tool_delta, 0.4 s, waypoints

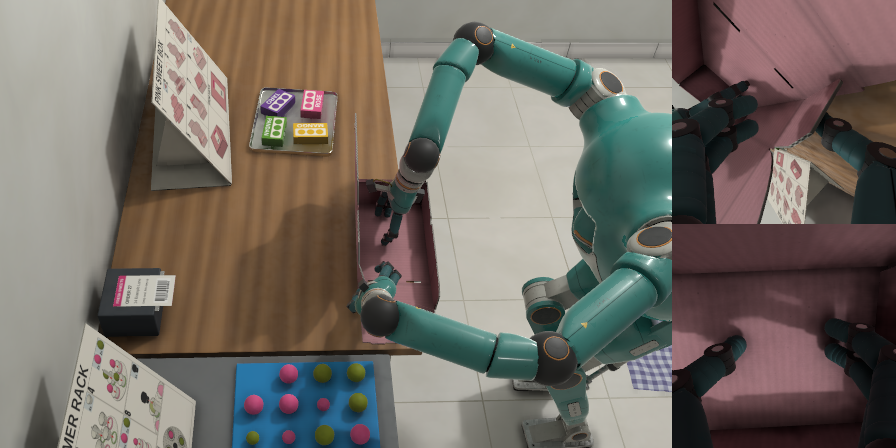R 151 1273 1152, -25 97 3, -1 -4 100, 67, tips 0 -41 145, 12 42 147, -12 43 146. L 112 1237 958, 0 62 79, -72 55 -43, 44, tips 0 31 145, 12 -30 146, -12 -30 147. Base. Camera 2094, 2 74 67, 100 -3 0

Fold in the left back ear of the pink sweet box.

R497501511499499500504t500494502i500500500m500497502 L512451537494494504501t500500500i500500500m500500500 B500500500
